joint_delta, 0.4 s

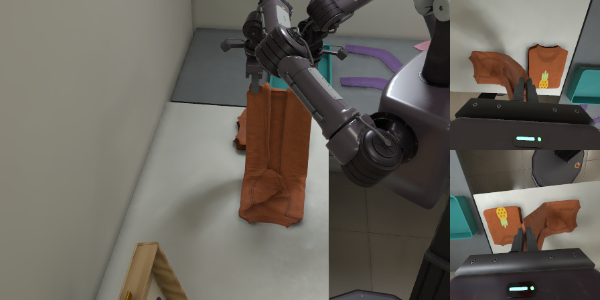R joints 129 27 -117 110 -72 27 137, 445 -108 282, 2 -3 -100, -53 85 -3, 6. L joints 117 -5 -120 60 -73 39 7, 573 -27 283, 2 -3 -100, 53 -85 4, 4. Torso joints 767. Base. Camera -263 1060 1245, 50 -56 -66, -76 -65 -1

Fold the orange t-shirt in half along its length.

R507496495498503507500498 L503501501501498502499496 T499 B500500500
